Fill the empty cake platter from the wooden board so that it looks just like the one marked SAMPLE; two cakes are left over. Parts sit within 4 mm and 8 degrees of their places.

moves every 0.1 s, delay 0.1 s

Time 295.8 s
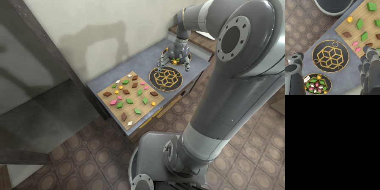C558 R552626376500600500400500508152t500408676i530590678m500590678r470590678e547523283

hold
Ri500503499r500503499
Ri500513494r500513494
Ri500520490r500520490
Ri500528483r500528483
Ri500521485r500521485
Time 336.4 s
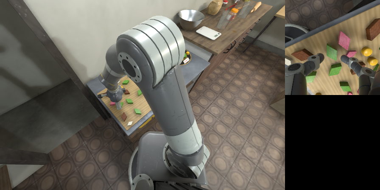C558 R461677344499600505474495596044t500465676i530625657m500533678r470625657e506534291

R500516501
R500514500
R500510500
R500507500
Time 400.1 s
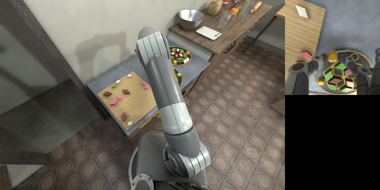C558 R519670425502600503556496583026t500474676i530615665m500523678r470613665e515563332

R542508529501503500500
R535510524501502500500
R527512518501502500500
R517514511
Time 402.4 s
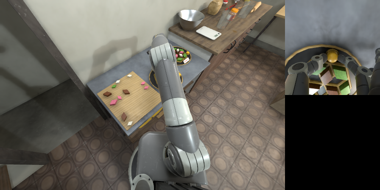C558 R537686437503600504560495580026t500474676i530615665m500523678r470613665e525580343

Rt500498500m500502500
R500498500t500497500m500503500
R500494500t500495500m500504500
R500489500t500492500i500503498m500507500r500503498
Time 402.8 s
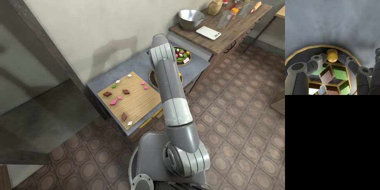C558 R537685437503600504560495580032t500472676i530615665m500527678r470613665e525579343

R500485500i500506495r500507495
R500484499i500507494r500508494
R500486500i500505496r500507495
R500489500r500505496
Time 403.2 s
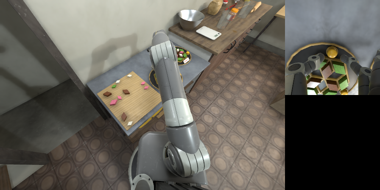C558 R537679437503600504560495580043t500465676i530619662m500532678r470622659e525576342

R500494500i500505496
Ri500503497r500501499
hold
Ri500502498
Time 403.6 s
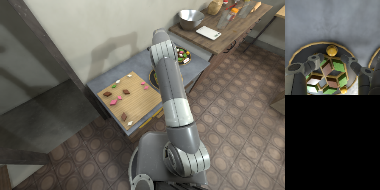C558 R537677437503600504560495580044t500465676i530622659m500532678r470624657e525576342

R500500499t500497500i500504496m500503500
R498499495t500489500i500504496m500512500
R494498490500499500500t500485499m500515499
R490496482500498500500i500504496
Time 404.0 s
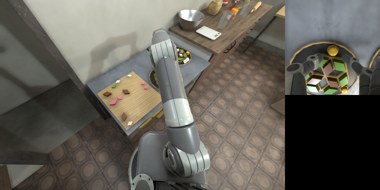C558 R536677435503600504559495581061t500457676i530622659m500542678r470624657e524573340

R486495475500497500500
R481494466499495500500
R477493458499494500500m500501500
R474493452499492500500
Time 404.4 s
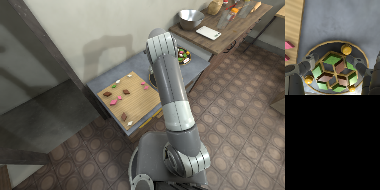C558 R527674421502600504553496585074t500450676i530622660m500548678r470624657e519560330

R472493447499491500500e485466465
R471495446499490500500
R470495447499490500500
R471496447499490499500
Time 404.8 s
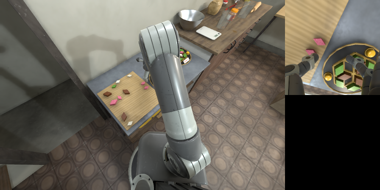C558 R514672397501600505540495592075t500450676i530622660m500548678r470624657e514545314

R471497447498489499500
R470498447498489500500
R470498447499489500500
R471499447499489500500
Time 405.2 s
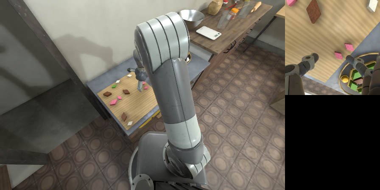C558 R500671374501600504524496597075t500450676i530622660m500548678r470624657e513535299

R471500447498489500500
R471501447498489500500
R471502447499490500500
R471503447499491500500
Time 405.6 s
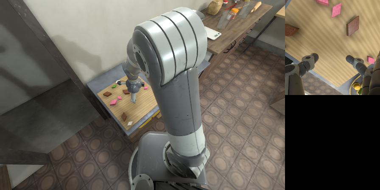C558 R487671350500600504508496600075t500450676i530622660m500548678r470624657e513529286

R471504448499491500500
R474505453499492500500
R477506459499494500500
R482506468499496500500
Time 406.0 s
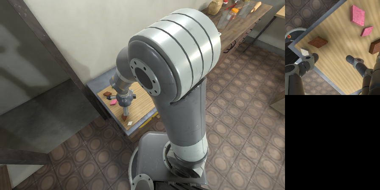C558 R475674329500600503496497600075t500450676i530622660m500548678r470624657e512527278

R487505476499497500500
R492503485499498501500
R495502491
R498501496500499500500
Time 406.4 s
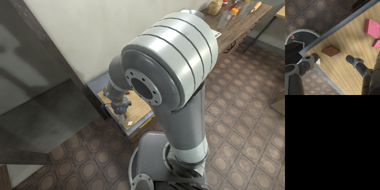C558 R471675321500600503493497600075t500450676i530622660m500548678r470624657e511527276

hold
R500500500
R500500500
R500501500
R500507500
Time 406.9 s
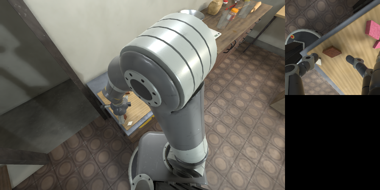C558 R470676321500600503492497600075t500450676i530622660m500548678r470624657e510527276

R500513500
R500515500e487506505
R500514500
R500510499
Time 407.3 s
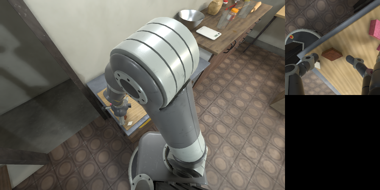C558 R470682321500600503492497600075t500450676i530622660m500548678r470624657e505530278

R501507500
hold
hold
hold
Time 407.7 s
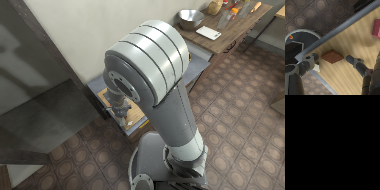C558 R470684321500600503492497600075t500450676i530622660m500548678r470624657e504531279

R500500500t500504500i500503497m500496500
Rt500505500m500495500
Rt500505500
Rt500505500m500495500
Rt500505500m500495500
Rt500505500
Rt500502500i500503497r500499501
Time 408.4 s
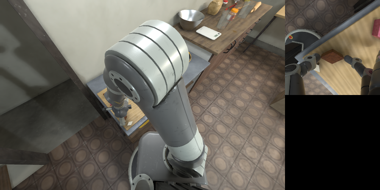C558 R470684321500600503492497600063t500456676i530621660m500542678r470624657e504531279

Ri500500499r500495504
R500499500i500499501r500493506
R500495500r500493506
R500489500i500501499r500494505
R502481502
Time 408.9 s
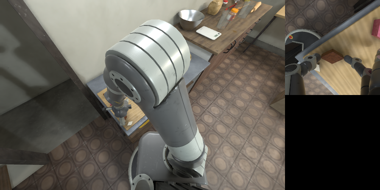C558 R471682321500600503492497600063t500456676i530619662m500542678r470618663e506529278

R506475507
R517477520500501500500i500498502
R527482533500502500500i500497503
R534487541499504500500
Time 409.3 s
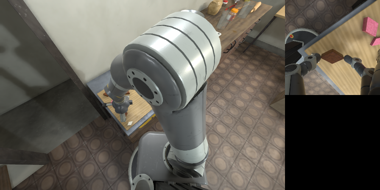C558 R476672327499600503493497600063t500456676i530618663m500542678r470615665e515526277

R538491545499504500500i500500499
R539494546500505499500
R539495546500506499500
R539496546501506500500
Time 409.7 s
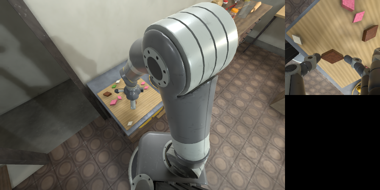C558 R493669347500600502500498600063t500456676i530613667m500542678r470615665e518527285

R539497547501505500500
R539498547500506499500
R539499547500507499500e500512527
R539500546501506500500e501513528
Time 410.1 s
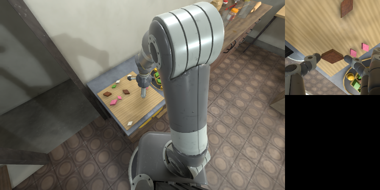C558 R510667367500600502509498600063t500456676i530612667m500542678r470615665e520531297

R539500546501506500500
R539501547501506500500
R539502547501506500500
R539503546501506500500
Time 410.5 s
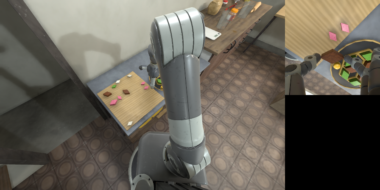C558 R528668388500600502518498598063t500456676i530612667m500542678r470615665e523539311

R539503546501506500500
R539504546501506500500
R539506545501505500500
R535507542501504500500
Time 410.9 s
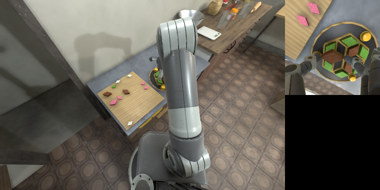C558 R546670408500600501527499596063t500456676i530612667m500542678r470615665e530552326

R531508537501504500500
R525509530
R519511522502502499500
R510512512
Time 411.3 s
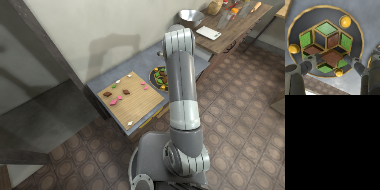C558 R559674423500600501532499595063t500456676i530612667m500542678r470615665e536564337

R503512504
R499509501
R499506500
hold
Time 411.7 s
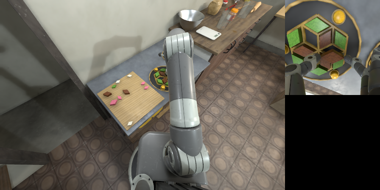C558 R561679426501600502532497595063t500456676i530612667m500542678r470615665e537566338

hold
hold
hold
R500505499
R500511499500499500500
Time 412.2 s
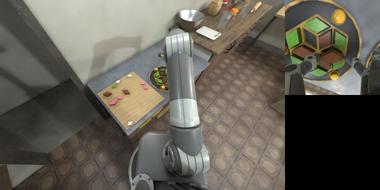C558 R561679426501600503532497595063t500456676i530612667m500542678r470615665e537566338

R500513499
R500511500
R500508500
R500506500
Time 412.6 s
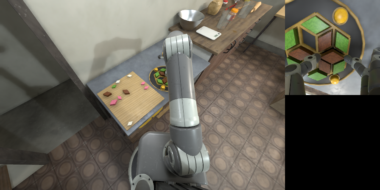C558 R561684425501600503531497595063t500456676i530612667m500542678r470615665e537569340

hold
hold
hold
hold
